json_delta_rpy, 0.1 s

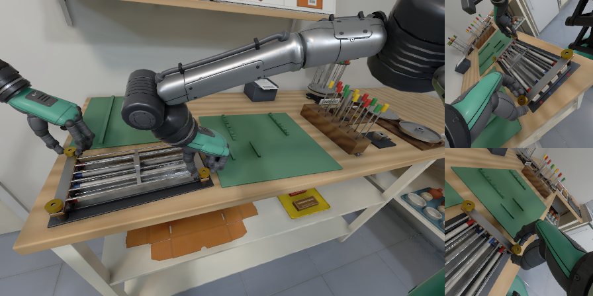R 486 -137 876, 0 -1 -100, 19 -98 1, 26, tips 14 24 124, 24 65 125, 6 65 125, -10 43 56, -22 42 51. L 636 142 874, 0 1 -100, 25 97 1, 26, tips 17 -24 125, 24 -65 125, 7 -66 125, -10 -43 56, -22 -42 51. Base. Head -22 25. Camera 204 -35 1186, 69 -35 -63, -37 -92 10

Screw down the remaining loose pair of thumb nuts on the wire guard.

{"right": {"position": {"x": 0.4, "y": 0.4, "z": -0.4}, "rotation": {"roll": 0.2, "pitch": 0.2, "yaw": 10.7}, "grip": 0.41, "thumb": {"thumb_x": 0.3, "thumb_y": 1.6, "thumb_z": 0.0}, "ring": {"ring_x": 0.0, "ring_y": -1.1, "ring_z": 2.1}}, "left": {"position": {"x": 0.4, "y": 0.0, "z": 0.2}, "rotation": {"roll": 0.0, "pitch": -0.3, "yaw": 10.8}, "grip": 0.40, "ring": {"ring_x": 0.0, "ring_y": 0.5, "ring_z": 2.1}, "little": {"little_x": 0.4, "little_y": 0.2, "little_z": 1.0}}}
